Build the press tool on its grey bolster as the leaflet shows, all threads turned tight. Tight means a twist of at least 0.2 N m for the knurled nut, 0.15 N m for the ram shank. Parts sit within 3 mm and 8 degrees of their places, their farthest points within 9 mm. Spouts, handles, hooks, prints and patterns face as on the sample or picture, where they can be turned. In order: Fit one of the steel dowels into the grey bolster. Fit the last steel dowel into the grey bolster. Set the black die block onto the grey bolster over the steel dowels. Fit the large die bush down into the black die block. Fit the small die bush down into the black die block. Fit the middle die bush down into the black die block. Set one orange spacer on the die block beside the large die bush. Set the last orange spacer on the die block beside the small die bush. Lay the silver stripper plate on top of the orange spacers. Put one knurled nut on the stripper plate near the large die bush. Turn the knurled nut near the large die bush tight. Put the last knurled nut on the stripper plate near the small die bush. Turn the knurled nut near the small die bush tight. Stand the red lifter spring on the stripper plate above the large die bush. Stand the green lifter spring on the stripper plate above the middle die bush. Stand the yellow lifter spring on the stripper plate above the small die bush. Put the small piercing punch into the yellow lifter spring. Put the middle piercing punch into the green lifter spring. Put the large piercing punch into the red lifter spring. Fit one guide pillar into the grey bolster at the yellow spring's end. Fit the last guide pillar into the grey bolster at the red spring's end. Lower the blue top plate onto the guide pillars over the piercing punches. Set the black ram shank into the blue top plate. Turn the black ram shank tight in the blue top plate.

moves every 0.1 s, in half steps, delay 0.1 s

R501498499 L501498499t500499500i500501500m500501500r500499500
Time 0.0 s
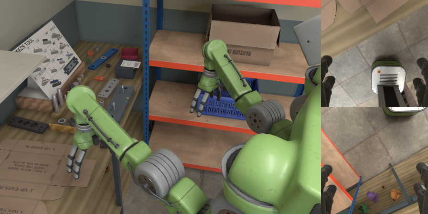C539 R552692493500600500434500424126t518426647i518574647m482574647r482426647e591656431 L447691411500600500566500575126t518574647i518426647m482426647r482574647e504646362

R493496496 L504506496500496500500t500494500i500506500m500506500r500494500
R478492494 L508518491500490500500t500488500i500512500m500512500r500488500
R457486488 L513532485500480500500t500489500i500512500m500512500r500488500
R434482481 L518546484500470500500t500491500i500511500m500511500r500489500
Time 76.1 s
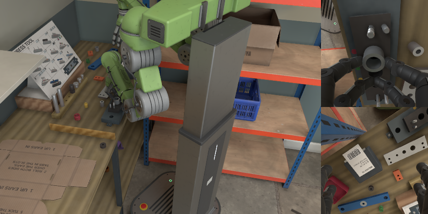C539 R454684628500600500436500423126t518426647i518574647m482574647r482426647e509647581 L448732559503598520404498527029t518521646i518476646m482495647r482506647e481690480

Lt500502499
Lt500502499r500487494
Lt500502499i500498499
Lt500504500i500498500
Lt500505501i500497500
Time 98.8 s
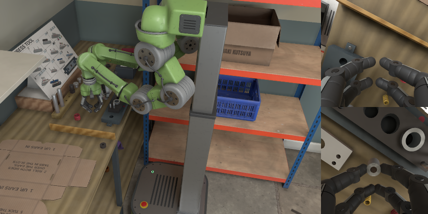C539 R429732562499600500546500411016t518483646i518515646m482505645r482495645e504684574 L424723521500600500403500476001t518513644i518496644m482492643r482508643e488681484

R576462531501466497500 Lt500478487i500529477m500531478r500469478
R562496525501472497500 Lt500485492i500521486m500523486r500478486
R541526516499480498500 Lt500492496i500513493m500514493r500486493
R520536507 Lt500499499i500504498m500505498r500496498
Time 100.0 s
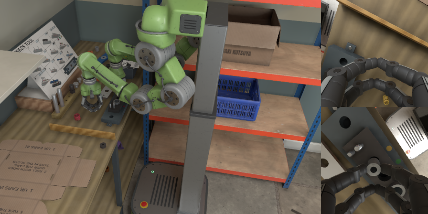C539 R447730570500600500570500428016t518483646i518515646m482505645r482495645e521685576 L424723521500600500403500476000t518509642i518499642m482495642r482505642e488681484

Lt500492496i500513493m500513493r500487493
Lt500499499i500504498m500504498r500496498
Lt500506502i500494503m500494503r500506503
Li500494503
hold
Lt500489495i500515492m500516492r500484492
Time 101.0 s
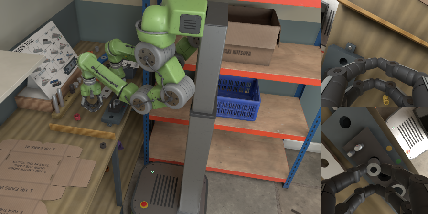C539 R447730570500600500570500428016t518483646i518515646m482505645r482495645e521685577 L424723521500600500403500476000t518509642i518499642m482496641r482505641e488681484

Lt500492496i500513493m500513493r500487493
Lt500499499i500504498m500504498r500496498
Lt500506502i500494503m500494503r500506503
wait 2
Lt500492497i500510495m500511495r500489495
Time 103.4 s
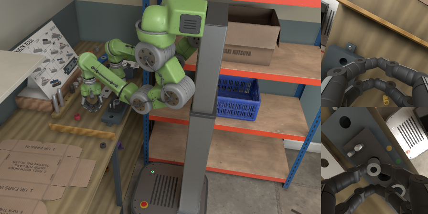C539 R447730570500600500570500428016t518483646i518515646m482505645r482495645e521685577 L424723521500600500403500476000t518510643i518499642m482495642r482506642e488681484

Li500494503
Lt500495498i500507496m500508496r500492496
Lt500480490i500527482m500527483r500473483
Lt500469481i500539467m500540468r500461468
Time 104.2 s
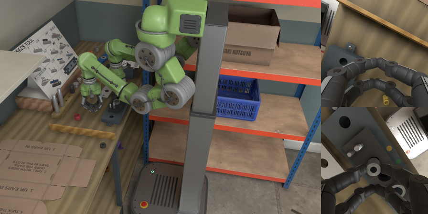C539 R447731570500600500570500428015t518483646i518515646m482505645r482495645e521685577 L424723521500600500403500476000t518509643i518499642m482496642r482505642e488681484

R503504501m500478487r500522487 Lt500504501i500497502m500498501r500502501
R503504501 Lt500505502i500493504m500495503r500505503
R502506499 Li500494503m500495502
R502506499 Lt500496499i500505498m500506498r500494498
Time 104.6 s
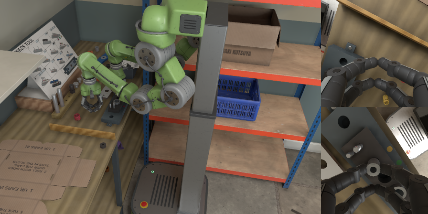C539 R447732570500600500570500428015t518483646i518514646m482505645r482495645e522686577 L424723521500600500403500476003t518514644i518495644m482492644r482509644e488681484

R502506499 Lt500481490i500525483m500525484r500474484
Lt500470482i500539468m500539470r500461470
Lt500475484i500532473m500534473r500466473
Lt500482490i500524483m500526483r500474483
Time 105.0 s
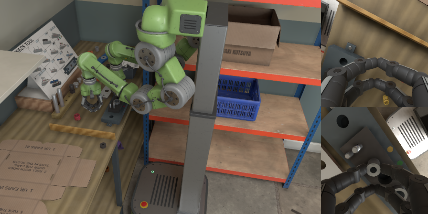C539 R447733570500600500570500428015t518483646i518514646m482505645r482495645e522687577 L424723521500600500403500476000t518509642i518499642m482496642r482505642e488681484

Lt500489494i500516490m500517490r500482490
Lt500496498i500508496m500509496r500491496
Lt500503501i500498502m500499501r500501501
Lt500506502i500494503m500495502r500506502
Li500494503
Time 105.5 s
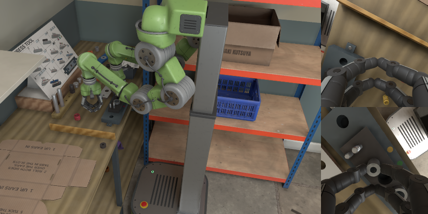C539 R447733570500600500570500428015t518483646i518514646m482505645r482495645e522687577 L424723521500600500403500476000t518512644i518497644m482493643r482508644e488681484

Lt500498499i500503498m500502498r500498498
Lt500482491i500523485m500522486r500477486
Lt500471483i500538470m500537472r500462472
Li500533473r500466474
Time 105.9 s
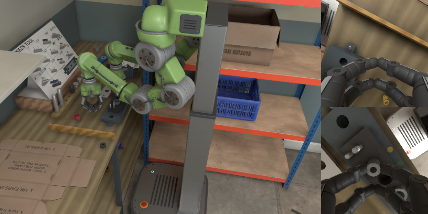C539 R447733570500600500570500428015t518483646i518514646m482505645r482495645e522687577 L424723521500600500403500476000t518509642i518499642m482495641r482505641e488681484

Lt500482489i500525482m500526483r500474483
Lt500488493i500517489m500517490r500483490
Lt500495497i500508496m500508496r500492496
Lt500502501i500499501m500499501r500501501
Lt500506502i500493503m500494503r500506503
Li500494503m500495503
Lt500501500i500499501m500498501r500501501
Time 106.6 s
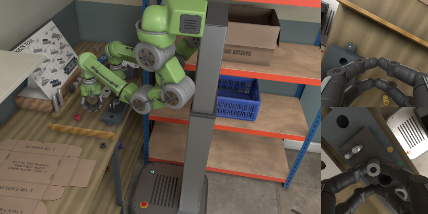C539 R447733570500600500570500428015t518483646i518514646m482505645r482495645e522687577 L424723521500600500403500476002t518513644i518496643m482492643r482509643e488681484

Lt500484493i500520489m500520489r500480489
Rt500515494i500478490m500481490r500519490 Lt500472485i500536474m500536475r500464475
Rt500512496i500483493m500485493r500515493 Lt500473483i500535470m500536471r500464471
R502498499t500510497i500486495m500489495r500511495 Lt500480489i500527480m500527481r500472481
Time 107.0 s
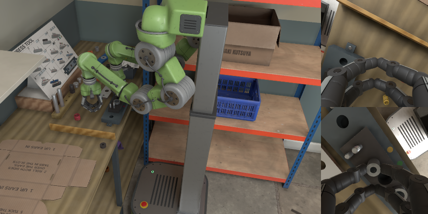C539 R447733570500600500570500428015t518483646i518514646m482505645r482495645e522687577 L424723521500600500403500476000t518509642i518499642m482496641r482505642e488681484

Rt500508498i500488496m500491496r500509496 Lt500487493i500519487m500519488r500481488
Rt500508497i500490496m500492496r500508496 Lt500494497i500511494m500510495r500489495
Rt500507498i500491497m500493497r500507497 Lt500501500i500501500m500501500r500499500
Ri500492497m500494497r500506497 Lt500506502i500494503m500494503r500506503
Rt500506498
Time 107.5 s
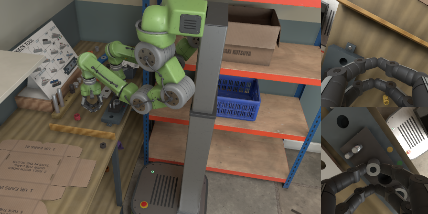C539 R447733570500600500570500428016t518483647i518515646m482506646r482494646e522686577 L424723521500600500403500476000t518510643i518498643m482494642r482506642e488681484

Lt500501500i500499500m500500501r500499500
Rt500502499i500497499m500495498r500505498 Lt500485493i500520487m500521488r500479488
Rt500498500i500501500 Lt500472484i500536472m500537473r500463473
Ri500501500 Lt500473483i500535470m500536470r500464471
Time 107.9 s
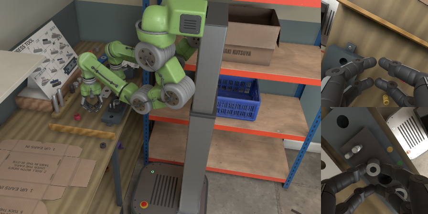C539 R447733570500600500570500428018t518482647i518515646m482506646r482494646e522686577 L424723521500600500403500476000t518510642i518499642m482495642r482505642e488681484

Rt500498500i500501500 Lt500481488i500527480m500528479r500472480
Rt500498500i500501500 Lt500487493i500519488m500520488r500481488
Rt500498500i500501500 Lt500494497i500510494m500511494r500489494
Rt500497500i500501500 Lt500501500i500501500m500502499r500498499
Ri500501500 Lt500507502i500493504m500494503r500506503
Ri500502500
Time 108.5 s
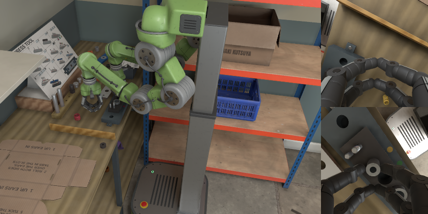C539 R447733570500600500570500428024t518477647i518517646m482506646r482494646e522686577 L424723521500600500403500476000t518511643i518498642m482494642r482506642e488681484

hold
Ri500502500 Lt500487494i500517489m500518490r500482490
Ri500502500 Lt500473485i500535474m500535475r500465476
Ri500502500 Lt500470482i500538468m500538469r500462470
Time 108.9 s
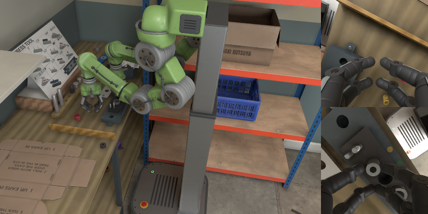C539 R447733570500600500570500428027t518477647i518519646m482506646r482494646e522686577 L424723521500600500403500476001t518513643i518496644m482493643r482507643e488681484

Ri500502500 Lt500477486i500530476m500532476r500468476
Rt500501499i500502500 Lt500484491i500523484m500524484r500476484
Ri500502500 Lt500491495i500515491m500516491r500485491
R502498499 Lt500497499i500506498m500507497r500494497
R502490499 Lt500504502i500496503m500497502r500503502
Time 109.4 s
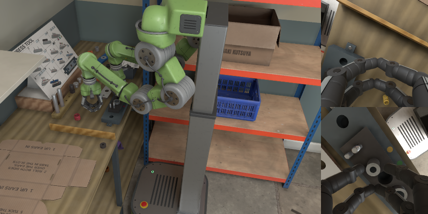C539 R447733570500600500570500428029t518477646i518522647m482506646r482494646e522686577 L424723521500600500403500476000t518510642i518499641m482495641r482505642e488681484

R502482499 Lt500506502i500493504m500494503r500506503
R500478500
R501480502 Lt500496499i500505498m500506498r500494498
R502486499 Lt500481491i500525484m500526485r500474485
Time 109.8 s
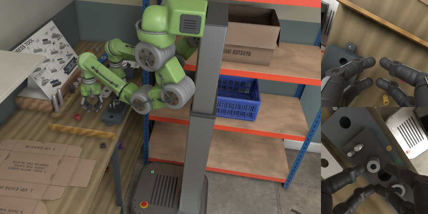C539 R447730570500600500570500428029t518478646i518523647m482506646r482494646e521685577 L424723521500600500403500476006t518515644i518493645m482490644r482510644e488681484

Lt500470482i500539468m500539470r500460470
Lt500475485i500532473m500534474r500466474
Lt500483490i500524482m500526482r500474482
Lt500490494i500516490m500518490r500483490
Lt500496498i500507496m500509496r500492496
Lt500503501i500498502m500499501r500501501
Lt500506502i500493503m500494502r500505502
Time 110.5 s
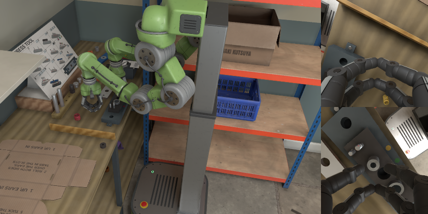C539 R447729570500600500570500428029t518478646i518523647m482506646r482494646e521684577 L424723521500600500403500476000t518510643i518498642m482495643r482506642e488681484

hold
Lt500497499i500505498m500504498r500496498
Lt500481491i500525484m500524485r500476485
Lt500470482i500539468m500538470r500462470
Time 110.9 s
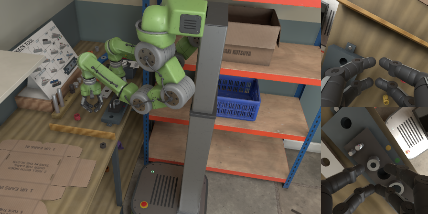C539 R447729570500600500570500428029t518478646i518523647m482506646r482494646e521684577 L424723521500600500403500476000t518510643i518499642m482495642r482506642e488681484

Li500534471m500535472r500465472
Lt500481488i500526480m500527481r500473481
Lt500488493i500518488m500519489r500482489
Lt500494497i500510494m500510495r500490495
Lt500501500i500501500m500501500r500499500
Lt500506502i500493503m500494503r500506503
hold
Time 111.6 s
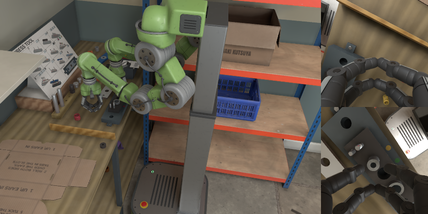C539 R447729570500600500570500428029t518478646i518523647m482506646r482494646e521684577 L424723521500600500403500476000t518511643i518498642m482494642r482506642e488681484

Lr500504502
Lt500487494i500517490m500518490r500482490
Lt500474485i500534475m500535476r500465476
Lt500471482i500538469m500538470r500462470
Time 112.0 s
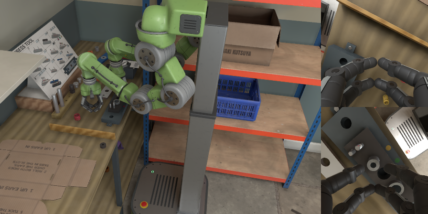C539 R447729570500600500570500428029t518478646i518523647m482506646r482494646e521684577 L424723521500600500403500476000t518510642i518499642m482495642r482506642e488681484

Lt500478487i500530477m500531477r500469477
Lt500484491i500522485m500523485r500477485
Lt500491495i500514492m500515492r500485492
Rt500502500i500497500m500498501r500502501 Lt500498499i500505498m500506498r500494498
Rt500504500i500495500 Lt500505502i500496503m500496502r500504502
Lt500506503i500493504m500494503r500506503
R501500502t500504500i500495500 Lt500504502i500494503
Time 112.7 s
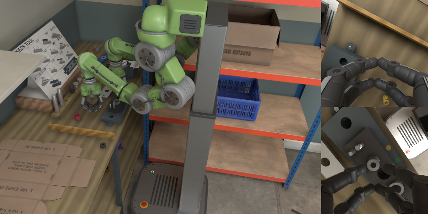C539 R447729570500600500570500428023t518480646i518520647m482507647r482493647e521684577 L424723521500600500403500476000t518512643i518497643m482493643r482507643e488681484

Rt500504500i500495500 Lt500494498i500507497m500508497r500492497
R502500499t500504500i500495500 Lt500479489i500527482m500528483r500472483
R502500499t500504500i500495500 Lt500469481i500539467m500540468r500460468
Rt500504500i500495500 Lt500476485i500532474m500533475r500467475
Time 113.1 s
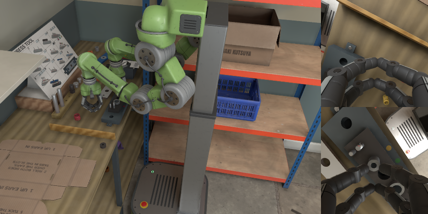C539 R447729570500600500570500428012t518486646i518513647m482507648r482493648e521684576 L424723521500600500403500476000t518509642i518499642m482495642r482505642e488681484

R500502500t500504500i500495500 Lt500483490i500524483m500525483r500475483
R502506499t500504500i500495500 Lt500490495i500516491m500517491r500484491
R502508499t500504500i500495500 Lt500497499i500507497m500508497r500493497
Rt500504500i500495500 Lt500504501i500497501m500498501r500502501
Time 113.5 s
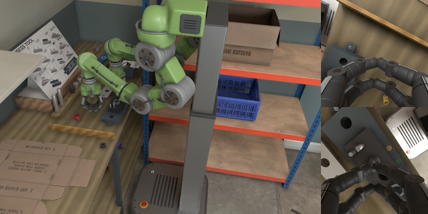C539 R447730570500600500570500428001t518491646i518507646m482507648r482493648e521685576 L424723521500600500403500476000t518509643i518499642m482495642r482506642e488681484

Rt500504500 Lt500506502i500494503m500494503r500505503
Rt500504500 Lt500505501m500495502
Rt500509496i500487493m500484492r500516492 Lt500495498i500507497m500508497r500492497
Rt500503498i500494497m500492496r500508496 Lt500480490i500526483m500527483r500473483
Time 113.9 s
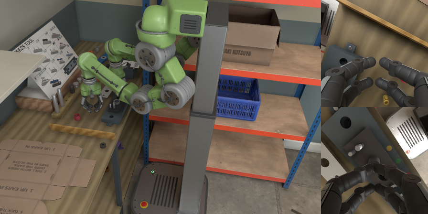C539 R447730570500600500570500428000t518494647i518506647m482506647r482494647e521685576 L424723521500600500403500476003t518514644i518495644m482492644r482508644e488681484

Rt500503498m500493497r500507497 Lt500469481i500539467m500540468r500460468
Ri500494498m500492497r500508497 Lt500476486i500531475m500533475r500467475
Rt500503499i500495498m500492497r500508497 Lt500484491i500523484m500524484r500476484
R502502499 Lt500491495i500515491m500516491r500484491
R503506501m500493497r500507497 Lt500498499i500506497m500507497r500493497
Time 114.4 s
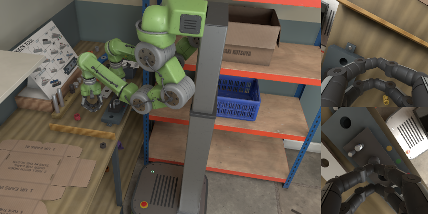C539 R447730570500600500570500428000t518493646i518505646m482506647r482494647e521685576 L424723521500600500403500476000t518509642i518499642m482495642r482505642e488681484

R504512500498500501500t500507497i500489496m500486494r500514494 Lt500504501i500496502m500497501r500503501
R504518500t500520489i500472483m500469481r500531481 Lt500506502i500493503m500495502r500505502
R504520500t500530479i500459467m500456464r500544464 Li500494503r500505502
R503518501t500532477i500457463m500454460r500546460 Lt500491496i500512493m500513493r500487493
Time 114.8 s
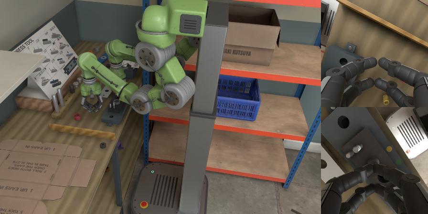C539 R447732570500600500570500428000t518494646i518504646m482505647r482495647e522686577 L424723521500600500403500476003t518514644i518495644m482492644r482509643e488681484

R503512501i500457464m500455461r500545461 Lt500476487i500531478m500531479r500469479
Lt500470481i500539467m500538469r500462469
Lt500478487i500529478m500530478r500470478
Lt500485492i500521486m500522486r500478486
Lt500492496i500513493m500513493r500487493
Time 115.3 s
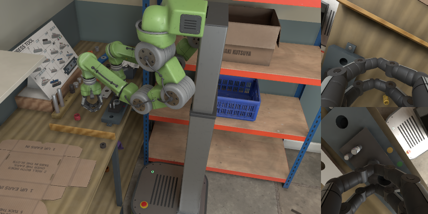C539 R447734570500600500570500428000t518495645i518504645m482504647r482496647e522687577 L424723521500600500403500476000t518509642i518499642m482495641r482505641e488681484

Lt500499500i500504499m500504499r500496499
Lt500506502i500494503m500494503r500506503
Li500494503
hold
Lt500490496i500513493m500514493r500486493
Lt500476487i500531478m500532479r500468479
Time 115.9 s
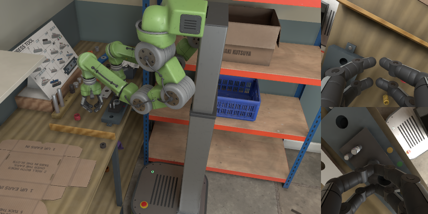C539 R447734570500600500570500428000t518495645i518504645m482504647r482496647e522687577 L424723521500600500403500476005t518515644i518494645m482490644r482510644e488681484

Lt500470481i500538467m500539469r500461469
Lt500477486i500530476m500532477r500468477
Lt500484491i500523485m500524485r500476485
Lt500491495i500515491m500515491r500484491
Lt500497498i500506497m500506497r500493497
Lt500504502i500496503m500497502r500503502
Lt500505502i500493504m500495503r500506503
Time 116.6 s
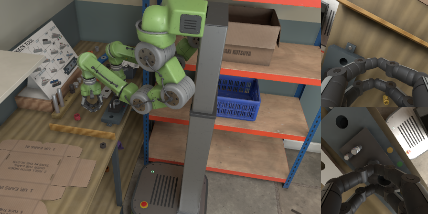C539 R447734570500600500570500428000t518495645i518504645m482504647r482496647e522687577 L424723521500600500403500476000t518510642i518499642m482494642r482506642e488681484

Li500494503r500505502
Lt500495498i500507496m500508496r500492496
R502506499 Lt500480490i500527482m500527483r500472483
R500512500 Lt500470481i500539467m500539468r500460469
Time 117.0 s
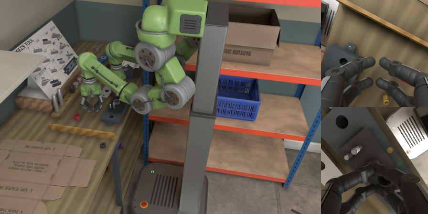C539 R447734570500600500570500428000t518495645i518504645m482504647r482496647e522687577 L424723521500600500403500476000t518511643i518497643m482494643r482507643e488681484

R500512500 Lt500476485i500532474m500534474r500466475
R503512501t500530479 Lt500483490i500524482m500526482r500475483
Lt500489495i500516490m500518490r500483490
Lt500496498i500507496m500509496r500492496
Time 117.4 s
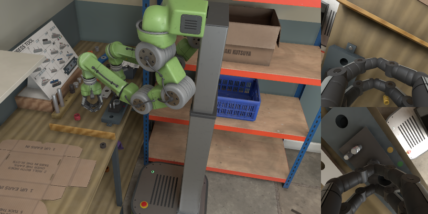C539 R447734570500600500570500428000t518495645i518504645m482504647r482496647e522687577 L424723521500600500403500476000t518509642i518499642m482495642r482505642e488681484

Lt500503501i500498502m500499501r500501501
Lt500506502i500494504m500495503r500506503
Li500494503m500495502
Lt500495498i500507496m500506496r500494496
Lt500480490i500527482m500526483r500474483
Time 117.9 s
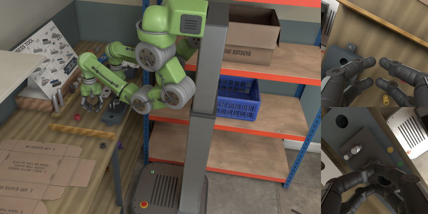C539 R447734570500600500570500428000t518495645i518504645m482504647r482496647e522687577 L424723521500600500403500476005t518514644i518494645m482491644r482510644e488681484

Lt500470481i500539467m500539469r500461469
Lt500476485i500532474m500533475r500467475
Lt500483490i500524483m500525484r500475484
Lt500489495i500516490m500516491r500484491
Lt500496498i500507496m500507497r500493497
Lt500503501i500498501m500498501r500502501
Lt500506502i500493503m500494503r500506503
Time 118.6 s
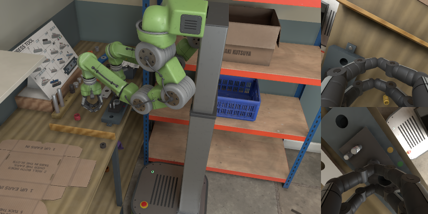C539 R447734570500600500570500428000t518495645i518504645m482504647r482496647e522687577 L424723521500600500403500476000t518510643i518498642m482494642r482506642e488681484

Li500494503
Lt500494497i500508496m500509496r500491496
Lt500479489i500528481m500529482r500471482
Lt500469481i500539467m500540468r500460469
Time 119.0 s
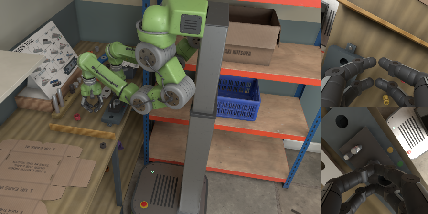C539 R447734570500600500570500428000t518495645i518504645m482504647r482496647e522687577 L424723521500600500403500476000t518510642i518499642m482495642r482506642e488681484

R503508501 Lt500477487i500531476m500532476r500468477
R500496500 Lt500484491i500523484m500524484r500476485
R500484500e497500499 Lt500491495i500515492m500516491r500485492e500498500
R500474500i500457464 Lt500498499i500506498m500507497r500494498
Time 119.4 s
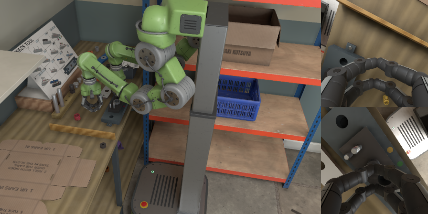C539 R447733570500600500570500428000t518495645i518504645m482504647r482496647e522687577 L424723521500600500403500476000t518509642i518499642m482495642r482505641e488681484

R502474499 Lt500505502i500496503m500497502r500503502
R504484498 Lt500506502i500494503m500495502r500505502
R502494499 Lr500505502
Lt500493497i500509495m500510495r500491495
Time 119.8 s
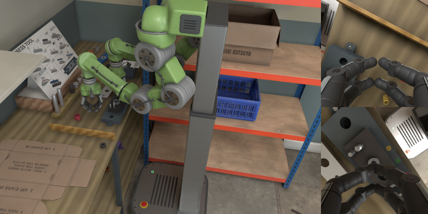C539 R447729570500600500570500428000t518495645i518504645m482504647r482496647e521685576 L424723521500600500403500476003t518514644i518495645m482492644r482509644e488680484

Lt500478489i500528481m500528482r500472482
Rt500527482i500461470m500459467r500540467 Lt500469481i500539467m500539469r500460469
Rt500521487i500469478m500467476r500533476 Lt500477486i500531475m500532476r500467476
Rt500514492i500477486m500475484r500525484 Lt500484491i500523484m500524485r500476485
Rt500507496i500486493m500485491r500515491 Lt500491495i500515491m500516492r500485492
